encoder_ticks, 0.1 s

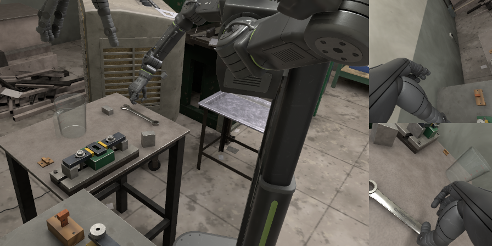R joints 73 54 -133 68 1 29 63, 464 -360 836, 0 0 -100, 51 86 0, 17, tips 14 19 90, 14 60 91, 5 36 62, -8 33 55, -18 33 50. L joints 48 127 -21 117 121 -69 11, 333 422 1381, 0 0 -100, -100 0 0, 81, tips 13 10 103, 18 -89 104, 3 -90 105, -11 -90 102, -24 -88 86. Torso joints 865. Base. Camera 107 901 1548, 10 -85 -52, -98 -16 8
2883,2667,529,2818,2061,2380,2766,17,14,19,90,14,60,91,5,36,62,-8,33,55,-18,33,50,2591,3492,1812,3377,3425,1263,2168,81,13,10,103,18,-89,104,3,-90,105,-11,-90,102,-24,-88,86,865,0,0,2048

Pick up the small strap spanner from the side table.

2858,2662,553,2798,2045,2388,2770,17,14,19,90,14,61,91,5,36,62,-8,33,55,-18,33,50,2591,3492,1812,3377,3425,1263,2168,81,13,10,103,18,-89,104,3,-90,105,-11,-90,102,-24,-88,86,865,0,0,2048
